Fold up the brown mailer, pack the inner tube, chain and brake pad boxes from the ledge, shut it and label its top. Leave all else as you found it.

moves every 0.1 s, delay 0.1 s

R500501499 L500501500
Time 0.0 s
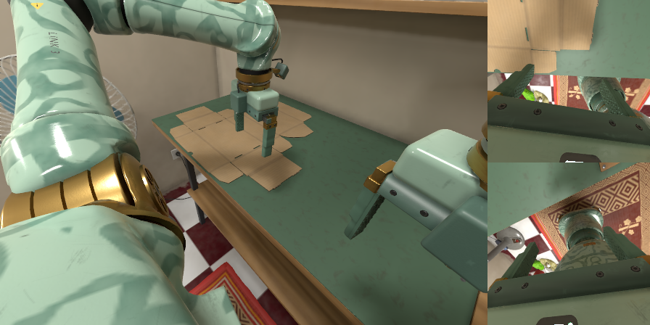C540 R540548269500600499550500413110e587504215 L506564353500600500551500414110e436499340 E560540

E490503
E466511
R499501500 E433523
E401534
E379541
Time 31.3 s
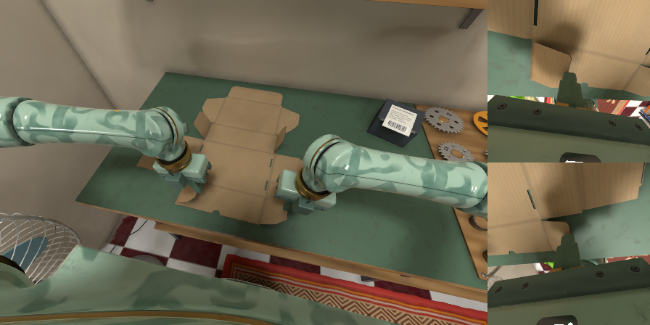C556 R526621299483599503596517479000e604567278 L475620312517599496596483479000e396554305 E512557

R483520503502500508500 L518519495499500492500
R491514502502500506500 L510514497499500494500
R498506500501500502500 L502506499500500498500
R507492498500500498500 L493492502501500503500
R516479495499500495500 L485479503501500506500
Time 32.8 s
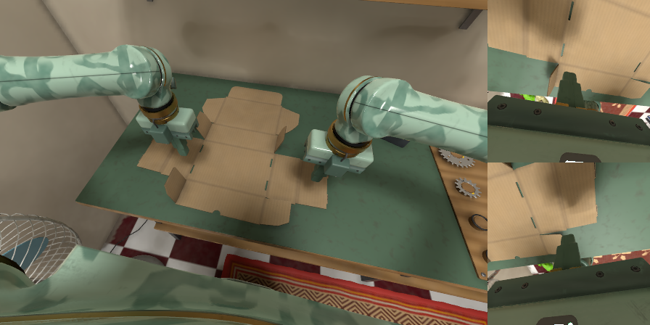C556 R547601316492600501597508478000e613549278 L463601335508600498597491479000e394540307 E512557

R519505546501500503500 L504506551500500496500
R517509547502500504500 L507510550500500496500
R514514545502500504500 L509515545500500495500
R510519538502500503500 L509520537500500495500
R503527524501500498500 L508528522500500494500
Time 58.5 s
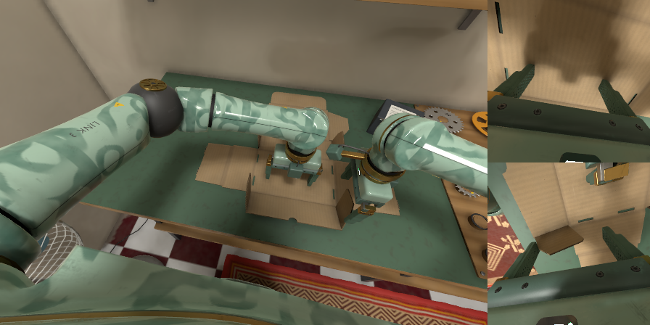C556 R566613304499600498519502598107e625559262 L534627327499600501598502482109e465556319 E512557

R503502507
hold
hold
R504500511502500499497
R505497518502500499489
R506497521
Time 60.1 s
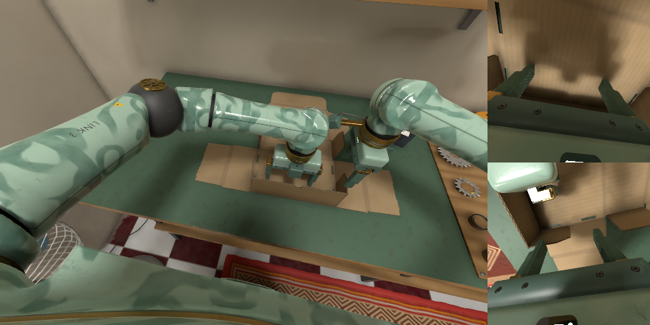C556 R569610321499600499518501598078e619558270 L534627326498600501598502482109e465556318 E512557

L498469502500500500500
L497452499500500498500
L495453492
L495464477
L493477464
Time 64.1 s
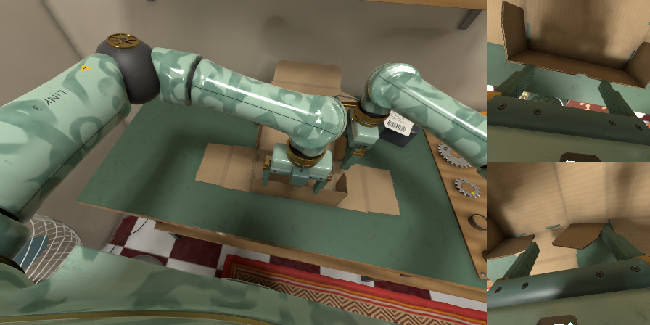C556 R573613339500600502519498598107e612559277 L530608311499600501598501482109e460541322 E512557

R495495478
R495497476 L501514502
R495500476
R496503476497499500488 L501513501
R497506480
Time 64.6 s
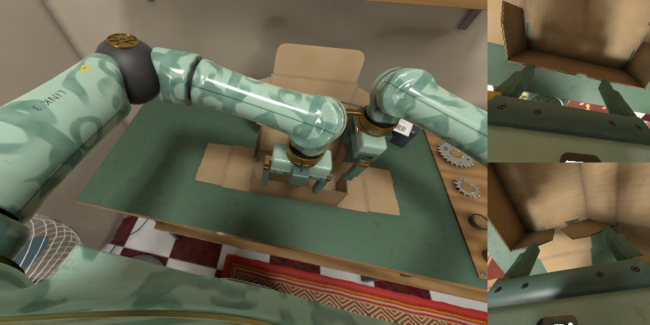C556 R570609327500600502518498598098e618557272 L530608311499600501598501482109e460541323 E512557

R497508484497500501483 L501512501
R498508488
R498507491497500501492
R498508492
R499508494
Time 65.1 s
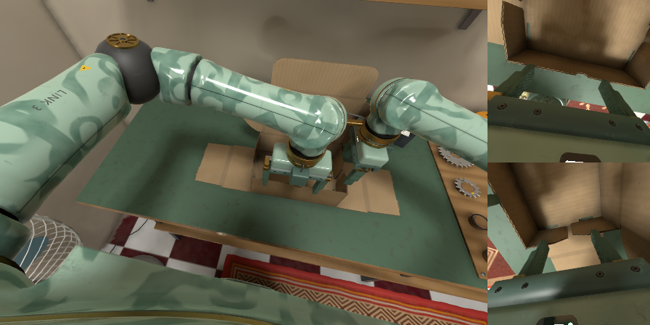C556 R569610322499600500519500598071e619557269 L530608311499600501598501482109e460541322 E512557

R500509496
R500510498498499500500 L501512502
hold
R501510499
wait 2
L500496502
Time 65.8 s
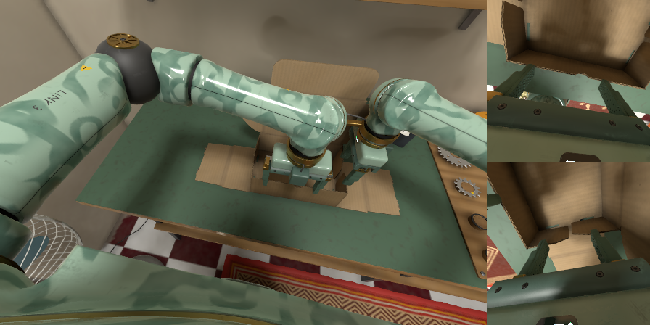C556 R569610322500600500518500598071e619557270 L530608311499600501598501482109e460542323 E512557

R501511498 L497482504499500499479
L484480509
R501512499 L470488515500500500460
L461496521500500501475e459497504
Re498508499 L456500524500500501474e455501502
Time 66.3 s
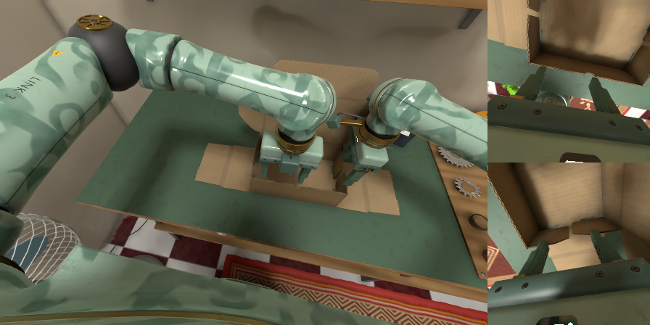C556 R568610322499600500518500598071e619557270 L520601316499600501598501482063e447536325 E512557

L454502525500500501500e453500499
L455502524500500502474e456499496
L455502524
L455503524501500502488
L455506524
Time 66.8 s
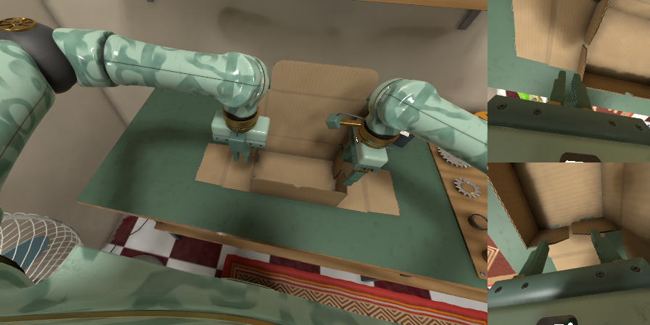C556 R568611322499600500518500598071e619558270 L494601329498600500598502482000e422537322 E512557

L456510523
L457516522
L459520521
L463522519
L469524516
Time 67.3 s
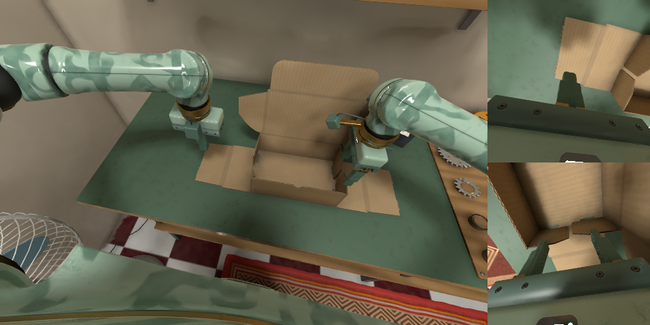C556 R568611322499600500518500598071e619558270 L470608340497600500598503482000e404542314 E512557

L481531510
L492534505
L499522502
L501508501
hold
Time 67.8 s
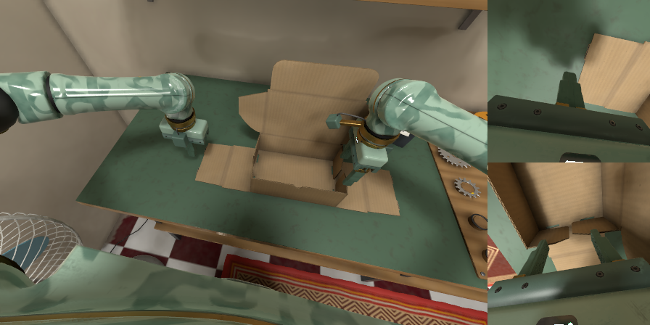C556 R568611322499600500518500598071e619558270 L462621344497600500598503482000e402548311 E512557

hold
hold
hold
L502501501
hold
L502502501
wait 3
L504510498
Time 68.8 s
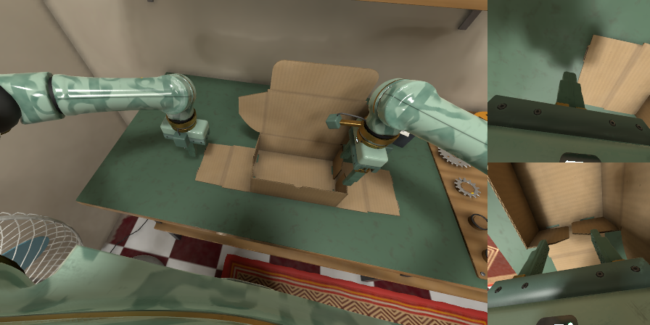C556 R568611322499600500518500598071e619558270 L463621344497600501598503482000e403548312 E512557

L507518496
L505517497
L502512499
L501509501
L501508501
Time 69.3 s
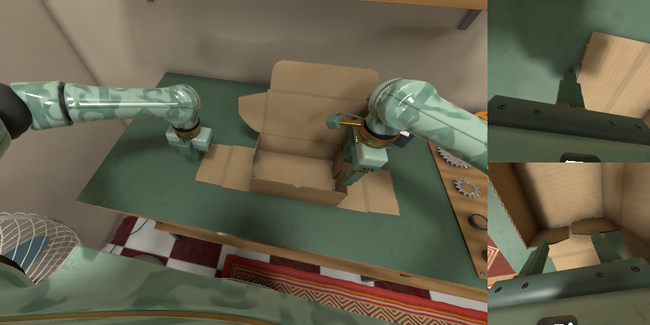C556 R568611322499600500518500598071e619558270 L464628343497600501598503482000e405552312 E512557

L501506500
hold
hold
L504504499
L507502499
hold
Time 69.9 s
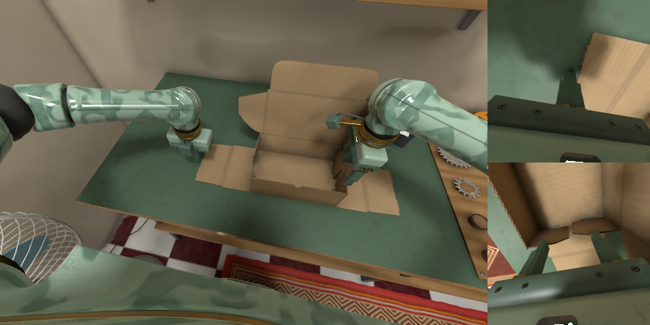C556 R569611322500600500518501598071e619558270 L465628343497600501598504482000e406552312 E512557

L504502500
L502502500
hold
hold
L503502500
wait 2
L504493500500500500500
L505484499
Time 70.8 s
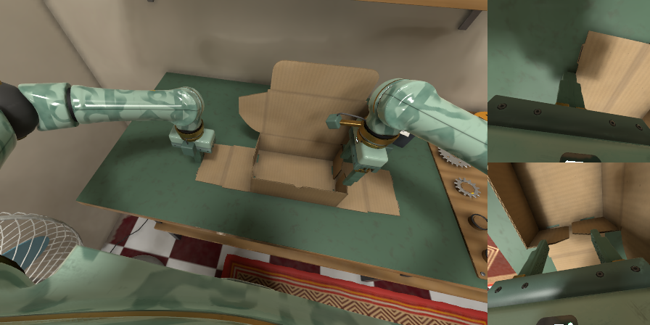C556 R569611322500600500518501598071e619558270 L466628343496600501598504482000e406551313 E512557

L507480499
L510481499
L513481498
L516483498
L518485497
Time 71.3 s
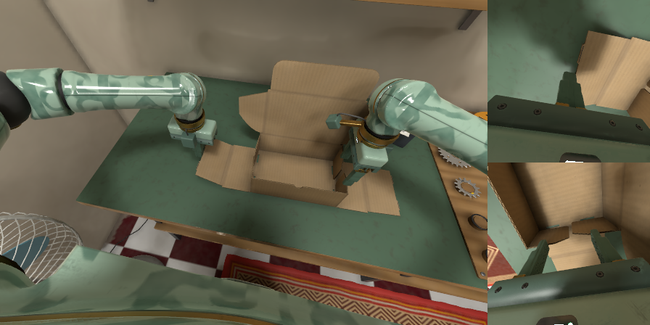C556 R569611322500600500518500598071e619558270 L469617342496600501598504482000e408546315 E512557

L520487497
L523495496
L524503496
L517506497
hold
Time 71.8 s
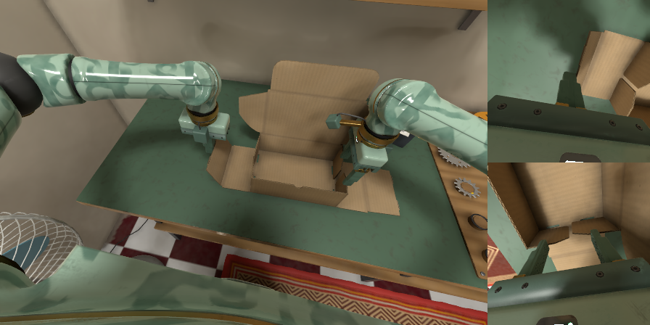C556 R568611322499600499518501598071e619558270 L479613340496600501598504482000e414544318 E512557

L502503500
hold
L504502500499500498500
L512501498497500490500
L521498497496500483500
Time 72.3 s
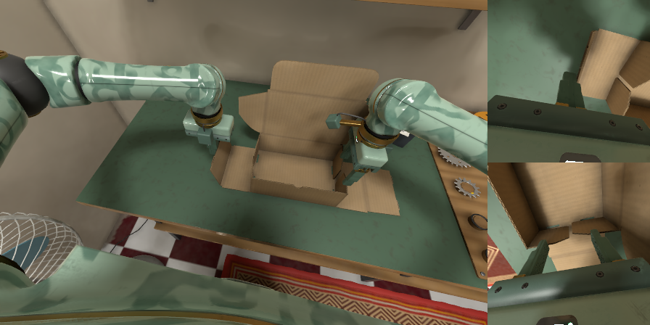C556 R568611322499600500518501598071e619558270 L481613340500600500598500482000e413546317 E512557

L523490496498500488500
L524481496
L527479495500500502500
L529482495501500504520
L528486496501500504500
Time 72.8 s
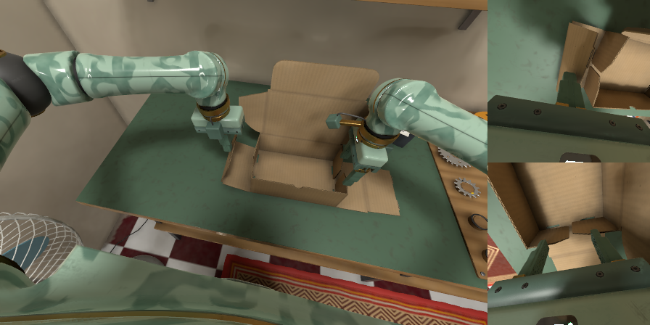C556 R568611322499600499518501598072e619558270 L494605337511599498598488482000e420542321 E512557

L526490496501500504536
L523496496501500505500
L522502496501500505519
L522507496500501504500
L521511497500501504510
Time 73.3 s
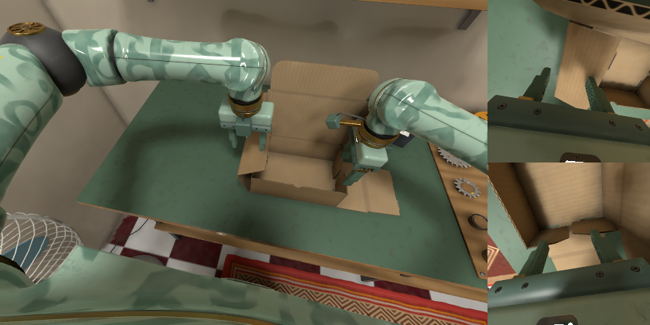C556 R568611322499600499518501598071e619558270 L507601335503600500598497482064e436539324 E512557

L517516497
L513520498501500501500
L508523499505500499500
L503524500509500498489
L499523500512500498500
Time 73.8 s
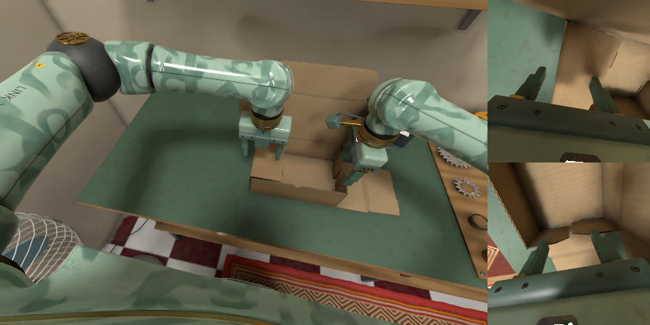C556 R568611322499600500518501598071e619558270 L513610334501600505598500482074e442544324 E512557

L497521501513500498482
L496517502514500499500
L494514503515499501486
L494509505514498502500
L494505506513499504488
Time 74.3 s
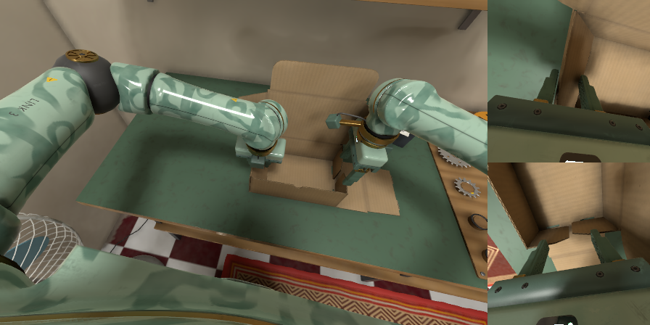C556 R568611322499600500518501598071e619558270 L511619335502595531599504483034e441548323 E512557

L494507506512501505500
L495509505510503506490
L497512504506502505500
L499514503
L500516502
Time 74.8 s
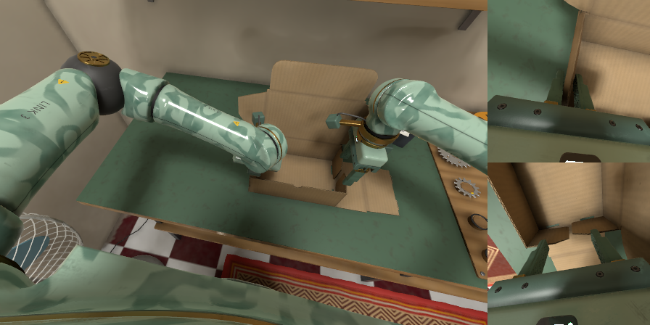C556 R569611322499600500518501598072e619558270 L509620337498588547598512482017e444549323 E512557

L501515502
R502502501500500500500 L501502501500500500500
hold
hold
R500503499
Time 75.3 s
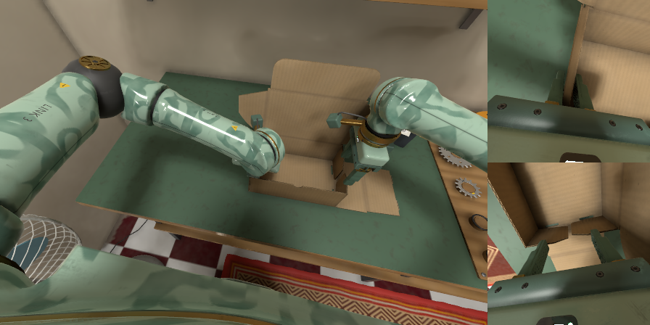C556 R569610321499600500518501598072e619558269 L509622336499588547598511482016e443549322 E512557

hold
hold
R498508497499500500500 L500510499500500503503
R498509495498500500500 L499517498500500504492
R499497495 L499515498499500503490
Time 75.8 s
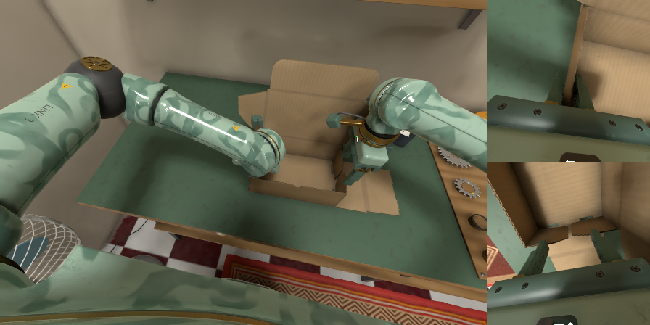C556 R568611322500600500518500598072e619558270 L509623337497588548597513482017e444551322 E512557

R501483496499502501492 L500516499
R506480498500510500500 L499516499500499504500
R510488497500519500487 L499515499500499504494
R513496496500525500500 L500515499500499504504
R514499495500527500491 L500515499500499504510
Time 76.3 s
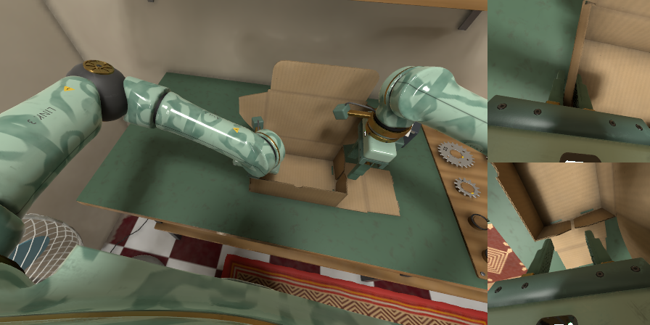C556 R571603320500600499537501593054e622552268 L509624337498588547598512482014e444551323 E512557

R514500495500527499500 L500515499500499504506
R515501495500527499490 L500516499
R515501495500528500500
R515500494500528500490
R514500495500527500500
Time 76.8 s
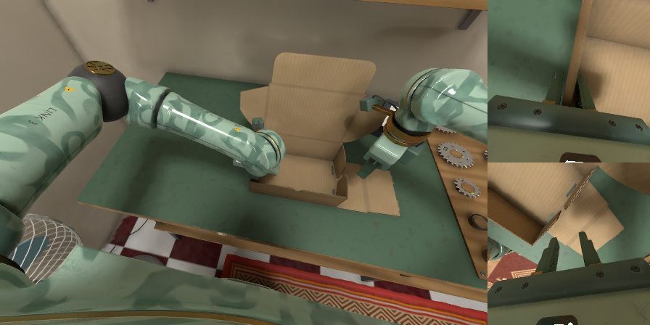C556 R578603316501600500579499561025e627548263 L509625337497590544597513481020e444551323 E512557

R514501495500527499490
R514502495500527499500
R515502495500528500493
R515502495500528500500
R516502496500526499495
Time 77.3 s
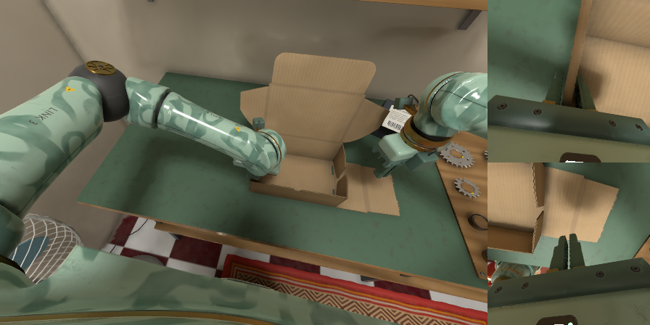C556 R586602313502600499599498512005e631544258 L509625336496590544597513481020e444551323 E512557

R521505497500522499500
R529509497501516500500
R538514499500508500500
R545519502500503500500
R545523503
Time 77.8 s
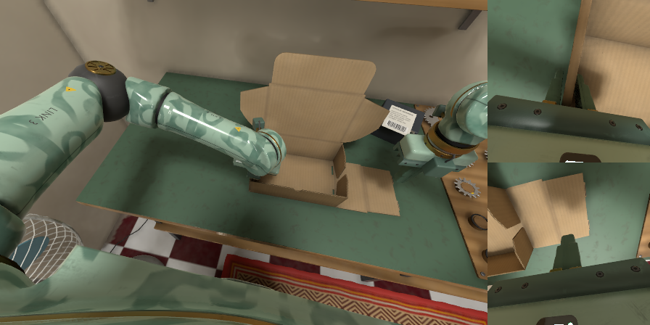C556 R601606312503600499598496482000e634545249 L509625336496590544597513481020e444551323 E512557

R539526503
R524531502
R511534501
R504524501
hold
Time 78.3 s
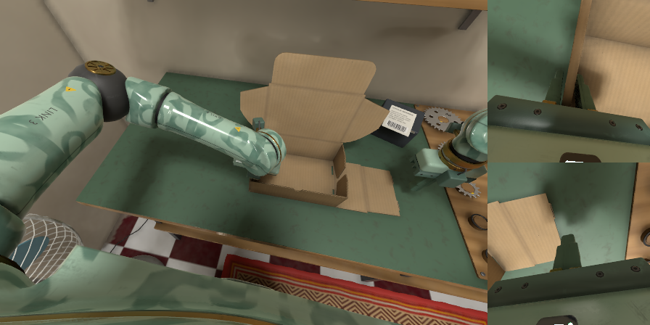C556 R615621313503600499598497481000e634550247 L509625336496590544597513481020e444551323 E512557

hold
R500502500
hold
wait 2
R501503500
hold
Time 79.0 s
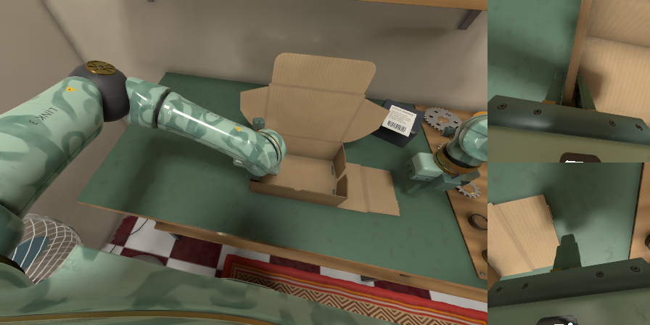C556 R615622313503600499598496482000e634550247 L509625336496590544597513481020e444551323 E512557

hold
R501502501
hold
L500510501
L500507501
L500507501504498501489
L500509501
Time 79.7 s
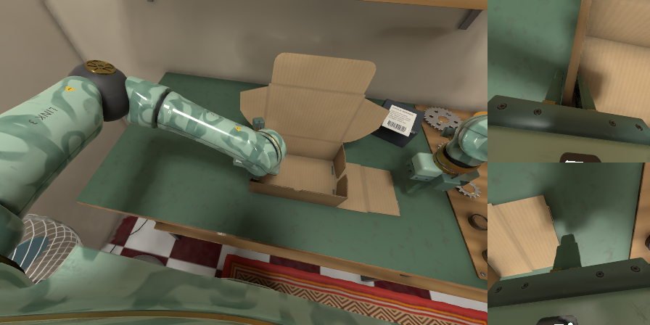C556 R614622313503600499598497482000e634550247 L509625336496590544597513481019e444551322 E512557

L500511501
hold
hold
L499511501504500503494
L499511501504500503510
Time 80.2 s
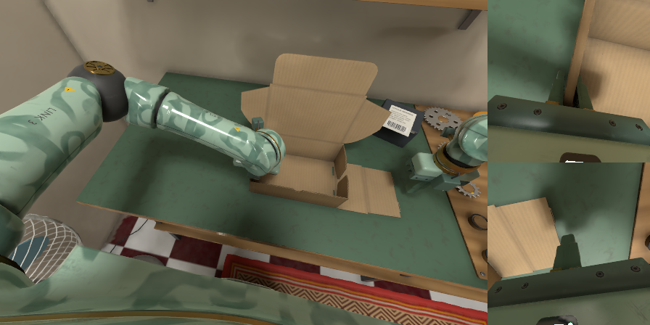C556 R614622313503600499598496482000e634550247 L509625336498590544598511482014e443551322 E512557

L498512501504500504506
hold
hold
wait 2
L500509501
L500508501503499501489
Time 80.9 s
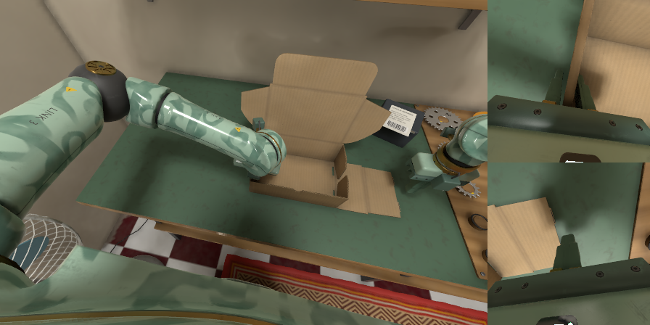C556 R614622313503600499598497482000e634550247 L509625336496590544597513481020e444551322 E512557

L500509501
L498511501504499502500
hold
L498511501504499503494
hold
L498511501504500504510
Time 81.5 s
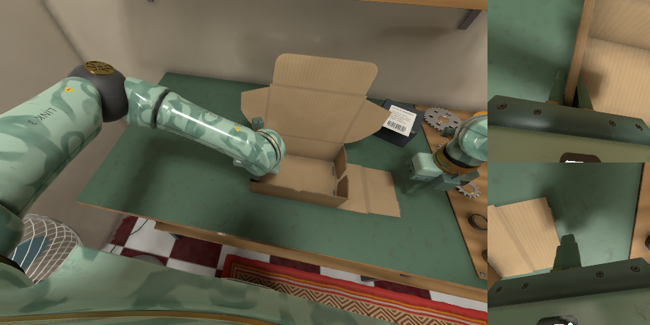C556 R614622313503600499598497482000e634550247 L509625336498590544598511482014e443551322 E512557

L498512501504500504506
hold
hold
hold
hold
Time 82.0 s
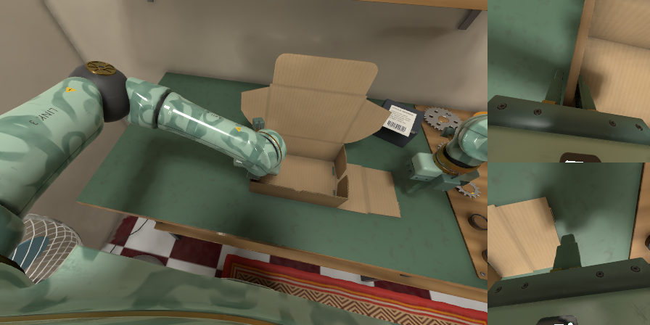C556 R614622313503600499598496482000e634550247 L509625336496590544597513481020e444551322 E512557

L500510501504499501497
L500508501504499501489
L499510501
L498511502
L498512502
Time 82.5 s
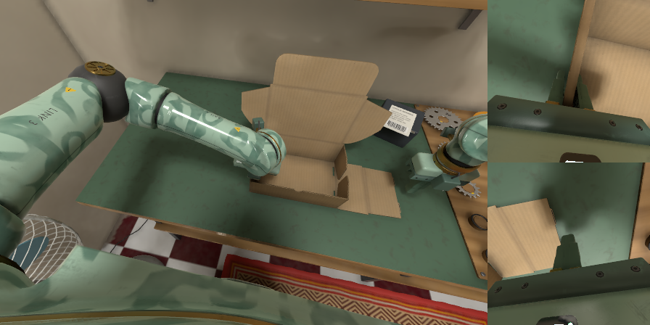C556 R614622313503600499598497482000e634550247 L509625336497590544598512482014e444552322 E512557

L498512502504500503494
hold
L498512502504500504510
L498512502504500504506
hold
hold
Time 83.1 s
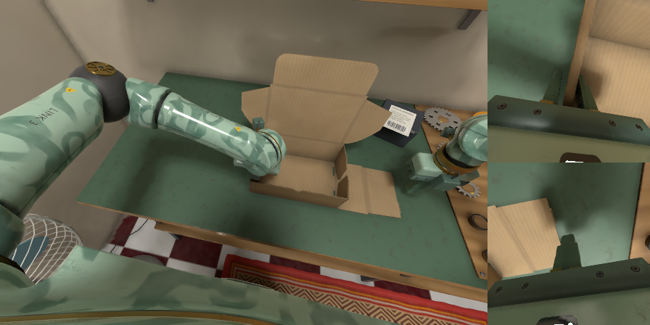C556 R614622313503600499598497482000e634550247 L509625336496590544597513481020e444551323 E512557

hold
hold
L498510502504500501497
L497509502504501501490
L496508502
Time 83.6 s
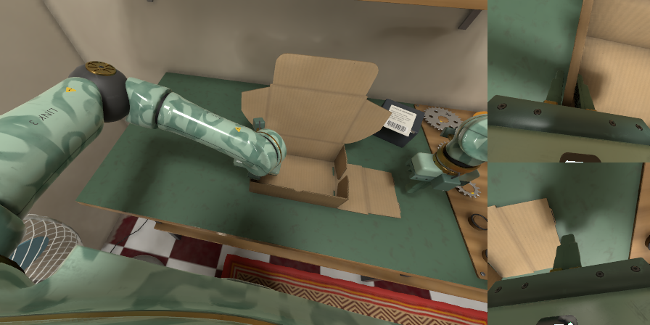C556 R614622313503600499598497482000e634550247 L509625336497590544597513480015e443551322 E512557

L496509502504501502492
L496510502
L496511502
L495512502
hold
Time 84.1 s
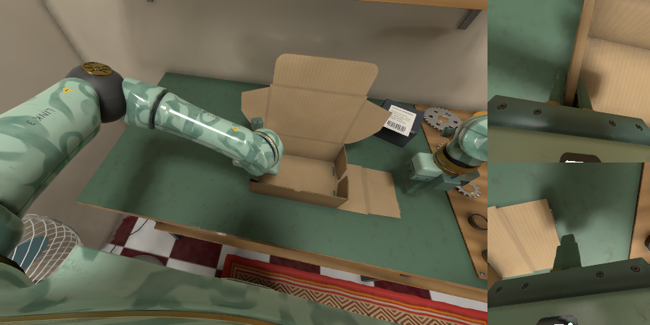C556 R614622313503600499598497482000e634550247 L509625336500590543597510480013e442552322 E512557

L495513502
L495513502505500505508
hold
L495514502505500505510
L495513502504500504506
hold
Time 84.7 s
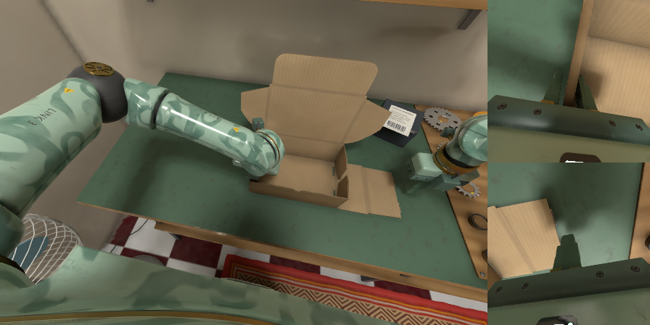C556 R614622313503600499598497482000e634550247 L509625336497590543597513479020e443552323 E512557

hold
hold
hold
hold
hold
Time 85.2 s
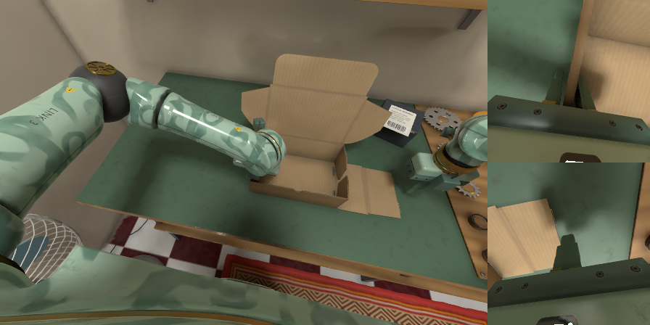C556 R614622313503600499598497482000e634550247 L509625336496590544597514479020e444551323 E512557

hold
hold
hold
hold
hold
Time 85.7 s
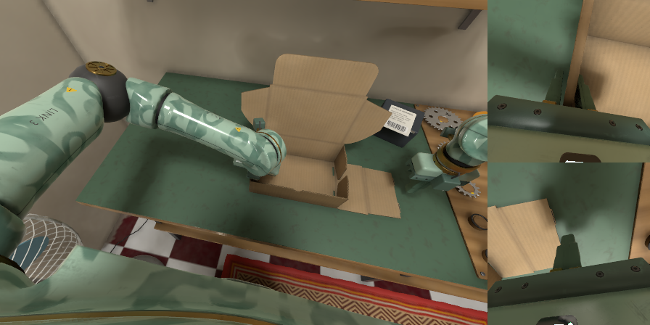C556 R614622313503600499598497482000e634550247 L509625336496590544597514479020e444551323 E512557

L498513502504500500494
L498514502504500500489
L498515502
L497516502
hold
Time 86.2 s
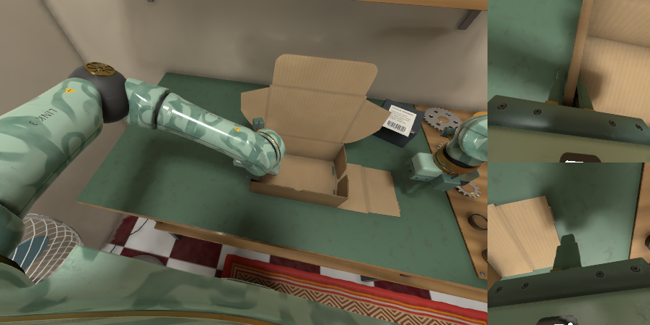C556 R614622313503600499598497482000e634550247 L509625336498590543597512480014e443552323 E512557

L497517502505501503506
hold
hold
hold
hold
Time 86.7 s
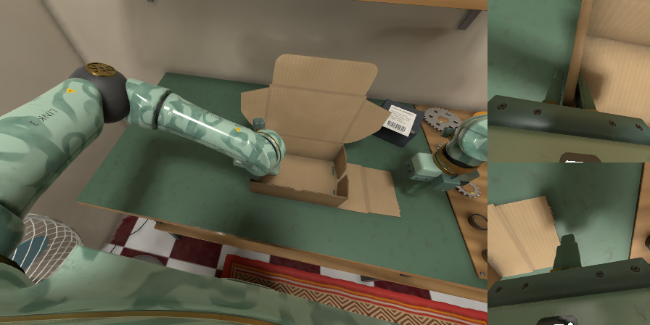C556 R614622313503600499598497482000e634550247 L509625336497590543597513479020e444552323 E512557

hold
hold
hold
R498510500500501500500
R495518500500502500500
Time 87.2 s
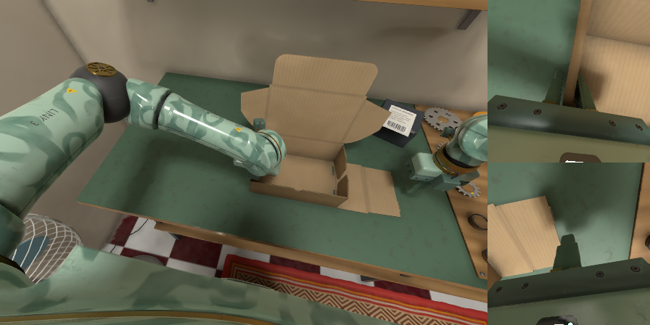C556 R614624313503600499598497481000e634551247 L509626336497590543597514479020e444552323 E512557

R496517500
R499512500
R500510501
R500509501
hold
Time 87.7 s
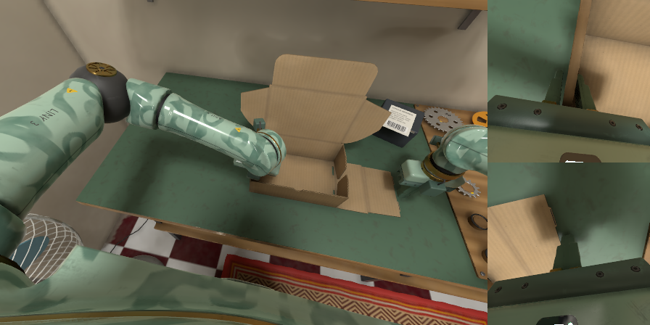C556 R613629313504600499598496480000e633553248 L509626336497590544597514479020e444552323 E512557

hold
R498503501 L498515502504499500500
R495502502
R494502502
hold
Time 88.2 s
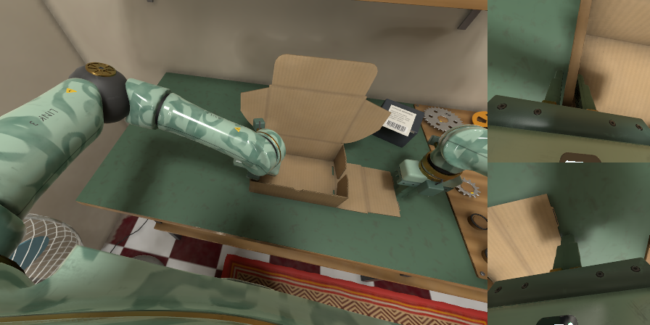C556 R611629313504600499598496480000e632553249 L509626336497590543597513479020e444552323 E512557

hold
R498502501
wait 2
R497494501 L497514502
R497485501
R494480502 L497513502
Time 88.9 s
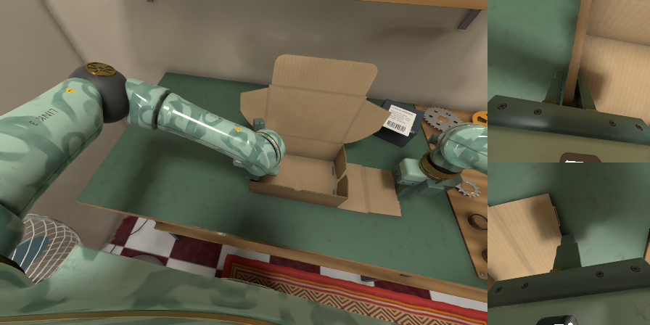C556 R611626313504600499598496480000e633552248 L509626336497590543597514479020e443552322 E512557

R492480502500500501500
R489482503
R486483503
R484485504
R481488504
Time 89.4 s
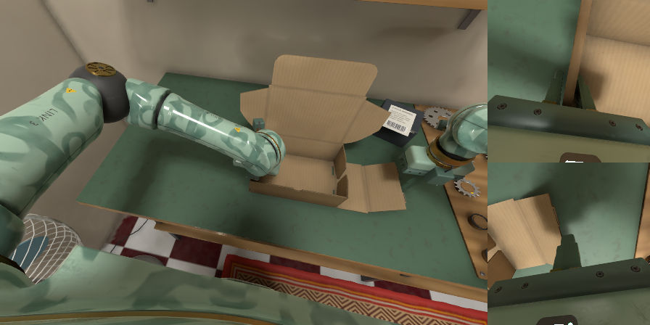C556 R606615314504600499598496480000e633548250 L509625336497590543597514479020e443552323 E512557

R479495505
R477503505
R483507504 L498514502
hold
hold
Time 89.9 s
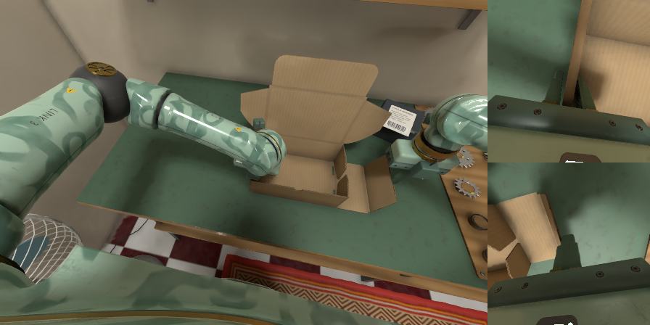C556 R598614316504600499598496480000e631549254 L509625336496590543597514479020e444552323 E512557

hold
R489502503502500511500
R479499505504500519500
R477490505503500513500
R477481506
